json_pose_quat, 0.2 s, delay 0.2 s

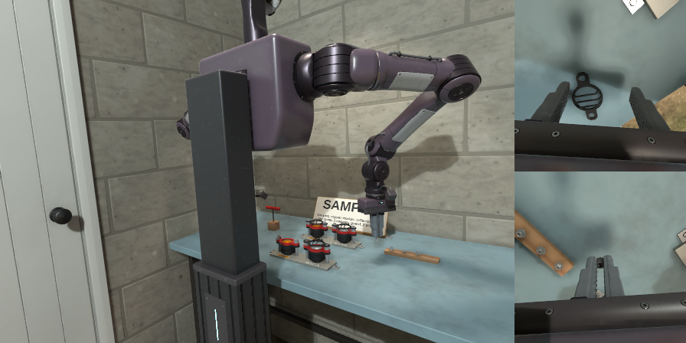R 363 -208 98, 0 0 -100, -81 58 0, 8. L 190 240 71, 0 0 -100, -73 -69 0, 74. Base. Camera -600 -560 439, 74 67 -11, 66 -75 -7
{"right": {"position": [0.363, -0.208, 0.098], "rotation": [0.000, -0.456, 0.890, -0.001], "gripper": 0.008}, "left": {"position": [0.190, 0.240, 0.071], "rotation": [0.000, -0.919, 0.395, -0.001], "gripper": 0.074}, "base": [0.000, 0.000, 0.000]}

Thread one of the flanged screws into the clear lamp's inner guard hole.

{"right": {"position": [0.317, -0.133, 0.116], "rotation": [0.001, -0.755, 0.656, 0.000], "gripper": 0.005}, "left": {"position": [0.175, 0.280, 0.064], "rotation": [0.000, -0.960, 0.280, -0.001]}}
